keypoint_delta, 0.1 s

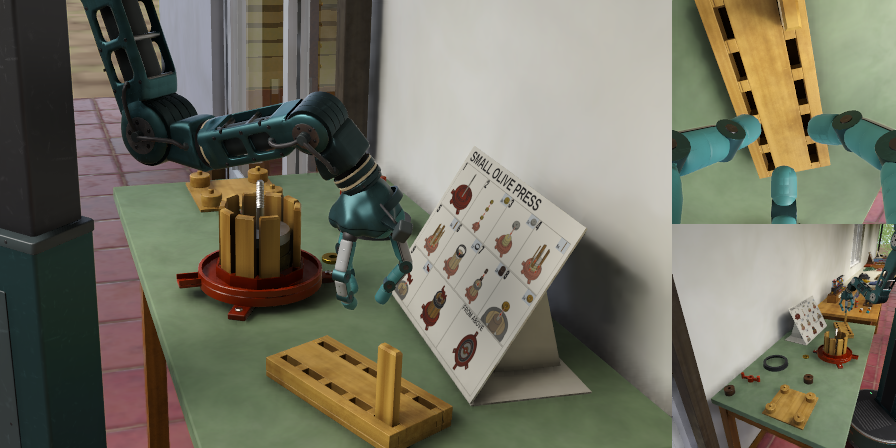R 49 541 1193, -3 100 -1, -100 -2 4, 37, tips 0 -27 153, 24 14 152, -23 13 152. Base. Camera 723, 1 35 94, 100 -3 0

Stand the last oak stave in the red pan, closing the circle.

R520504462498499491509501507t500500499i500500500m500500500 B500500500
